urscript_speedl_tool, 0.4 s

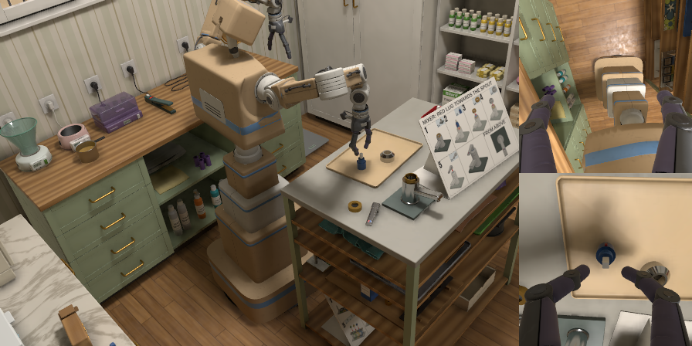R 241 1090 1601, 0 100 -1, 71 1 70, 40, tips 0 -28 146, 0 28 147. L -33 888 2153, 0 100 0, 57 0 -82, 126, tips 0 75 146, 0 -74 147. Base. Camera 2035, -8 58 81, 99 14 0

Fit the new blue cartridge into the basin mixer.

speedl(in_tool([0.000, 0.001, 0.077, -0.02, 0.00, -0.03]), a=5) # right
rq_move(175) # right
set_thumb([0.000, 0.000, 0.000]) # right
set_index([0.000, 0.000, 0.000]) # right
speedl(in_tool([0.001, 0.001, 0.000, 0.00, 0.00, 0.00]), a=5) # left
rq_move(0) # left
set_thumb([0.000, 0.000, 0.000]) # left
set_index([0.000, 0.000, 0.000]) # left
set_base([0.000, 0.000, 0.000])
